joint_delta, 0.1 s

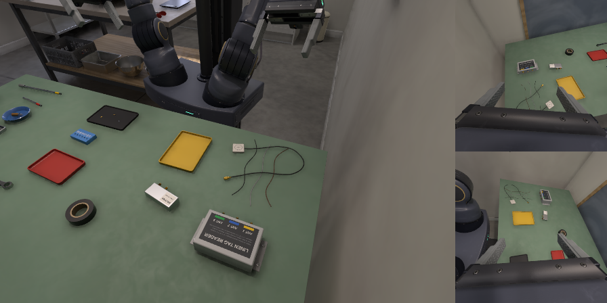R joints -24 -6 -2 106 22 62 89, 354 -47 317, 17 71 -68, 94 9 33, 110. L joints 19 -45 -15 115 2 55 127, 256 411 315, 77 6 -64, -7 -98 -18, 110. Torso joints 498. Camera 764 594 528, -60 -37 -71, -53 85 1

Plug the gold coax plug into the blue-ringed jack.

R500500500500500500500500 L500500499500500499500460
